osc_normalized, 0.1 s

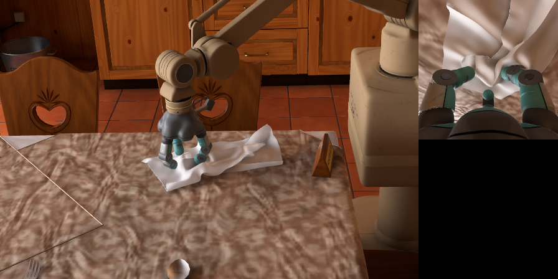R 619 444 809, 0 0 -100, -38 93 0, 51, tips 0 -36 120, 31 18 119, -31 18 119. Camera 424 1849 1603, 8 -88 -47, -100 -7 -5

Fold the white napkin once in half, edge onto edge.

[0.000, 0.001, -0.014, 0.000, 0.000, 0.000, 0.20, 0.000, 0.000, 0.000, 0.000, 0.000, 0.000, 0.000, 0.000, 0.000]
